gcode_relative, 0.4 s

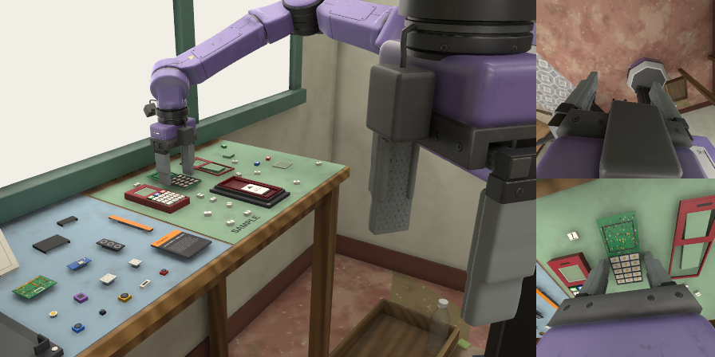R 529 -465 22, 0 0 -100, -78 -62 0, 63. L 462 362 275, 0 0 -100, 0 -100 0, 94. Base. Camera 640 590 432, -27 -89 -37, -96 29 1

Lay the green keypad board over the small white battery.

T1 G91 G1 X0.0 Y0.0 Z0.0 A0.0 B0.0 C-0.5 S46.8
